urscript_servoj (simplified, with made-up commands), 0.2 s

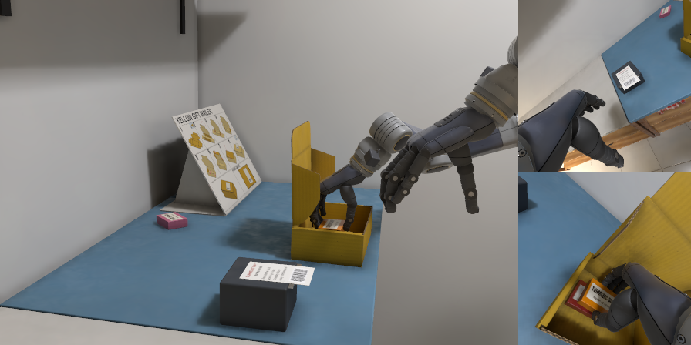R joints -2 71 -67 73 31 -89 63, 569 75 887, 0 0 -100, 100 2 0, 46, tips 15 16 124, 21 77 125, 4 77 125, -12 77 122, -27 73 109. L joints 93 79 -44 105 79 -101 12, 371 462 1053, 0 0 -100, -99 -17 0, 95, tips 15 9 124, 21 -101 126, 4 -102 125, -13 -103 122, -27 -98 105. Torso joints 494. Base. Camera 382 1240 1253, 29 -93 -21, -96 -30 1
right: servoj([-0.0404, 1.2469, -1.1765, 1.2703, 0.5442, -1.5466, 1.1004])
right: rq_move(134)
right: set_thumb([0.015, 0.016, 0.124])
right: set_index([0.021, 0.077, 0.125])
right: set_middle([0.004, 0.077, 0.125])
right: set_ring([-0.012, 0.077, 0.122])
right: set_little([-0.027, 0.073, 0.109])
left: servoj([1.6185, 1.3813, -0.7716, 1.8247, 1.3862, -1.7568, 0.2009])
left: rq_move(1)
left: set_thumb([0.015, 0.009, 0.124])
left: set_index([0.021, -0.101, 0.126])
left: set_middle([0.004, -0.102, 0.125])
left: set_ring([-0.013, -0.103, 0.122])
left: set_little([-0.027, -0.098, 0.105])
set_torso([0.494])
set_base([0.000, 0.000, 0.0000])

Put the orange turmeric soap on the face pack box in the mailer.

right: servoj([-0.0333, 1.2119, -1.1917, 1.2688, 0.5171, -1.5155, 1.1096])
right: rq_move(174)
right: set_thumb([0.015, 0.029, 0.122])
right: set_index([0.021, 0.069, 0.124])
right: set_middle([0.004, 0.074, 0.124])
right: set_ring([-0.012, 0.075, 0.122])
left: set_index([0.021, -0.102, 0.125])
left: set_ring([-0.013, -0.102, 0.121])
left: set_little([-0.028, -0.101, 0.103])
